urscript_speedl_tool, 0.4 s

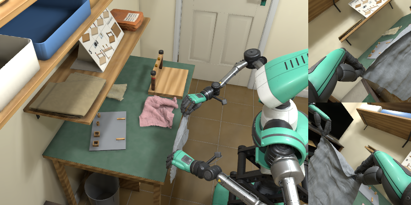R 171 1080 1092, -59 70 -40, -59 -71 -39, 0, tips 13 39 125, 20 51 126, 4 49 125, -13 47 122, -28 49 110. L 88 1073 782, -42 85 33, 67 53 -52, 0, tips 12 -45 124, 21 -49 125, 4 -50 127, -13 -47 122, -28 -49 110. Base. Camera 1286, 0 67 74, 100 0 0

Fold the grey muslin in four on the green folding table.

speedl(in_tool([0.036, 0.021, 0.035, 0.00, 0.00, 0.00]), a=5) # right
rq_move(255) # right
set_thumb([0.000, 0.000, 0.000]) # right
set_index([0.000, 0.000, 0.000]) # right
set_middle([0.000, 0.000, 0.000]) # right
set_ring([0.000, 0.000, 0.000]) # right
set_little([0.000, 0.000, 0.000]) # right
speedl(in_tool([-0.033, 0.014, -0.007, 0.00, -0.04, -0.07]), a=5) # left
rq_move(255) # left
set_thumb([0.000, 0.000, 0.000]) # left
set_index([0.000, 0.000, 0.000]) # left
set_middle([0.000, 0.000, 0.000]) # left
set_ring([0.000, 0.000, 0.000]) # left
set_little([0.000, 0.000, 0.000]) # left
set_base([0.000, 0.000, 0.000])
